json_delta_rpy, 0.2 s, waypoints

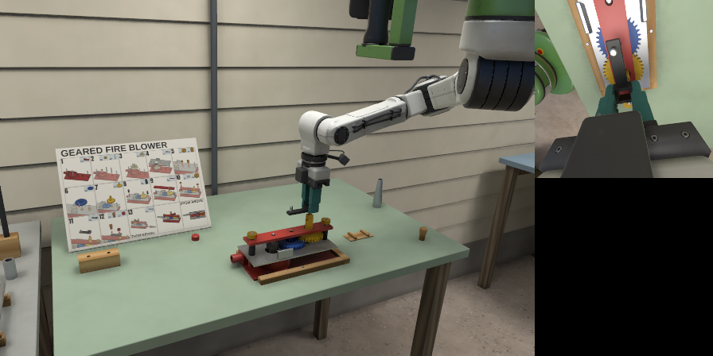R 708 131 157, 0 0 -100, 100 0 0, 24. Base. Camera -178 723 609, 84 -43 -33, -45 -89 4

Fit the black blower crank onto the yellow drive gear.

{"arm": {"position": {"x": -0.1, "y": 0.1, "z": -6.9}, "rotation": {"roll": 0.4, "pitch": 0.5, "yaw": 0.0}, "grip": 0.14}, "base": {"forward": -0.6, "left": -0.2, "turn_left": 0.0}}
